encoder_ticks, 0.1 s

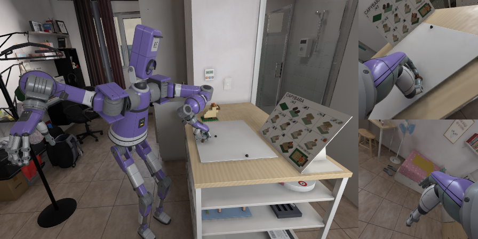R joints 87 142 -52 121 -88 68 -132, 209 -572 266, 0 0 -100, 54 -84 1, 96, tips 15 -12 123, 21 106 124, 4 106 125, -13 107 122. L joints 106 44 -100 135 42 -105 123, 415 145 14, 0 0 -100, -84 -54 0, 3, tips 18 -33 106, 18 -59 108, 7 -43 70, -10 -40 62. Torso joints 434. Base. Camera 894 -683 553, -57 73 -38, 80 60 -6
3041,3668,1454,3420,1046,2822,547,96,15,-12,123,21,106,124,4,106,125,-13,107,122,3250,2544,913,3582,2531,854,3447,3,18,-33,106,18,-59,108,7,-43,70,-10,-40,62,434,0,0,2048

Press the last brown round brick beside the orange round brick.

3042,3669,1454,3420,1046,2822,547,96,15,-12,123,21,106,124,4,106,125,-13,107,122,3278,2554,936,3597,2571,841,3437,0,18,-42,102,20,-49,103,7,-43,67,-10,-41,59,434,0,0,2048
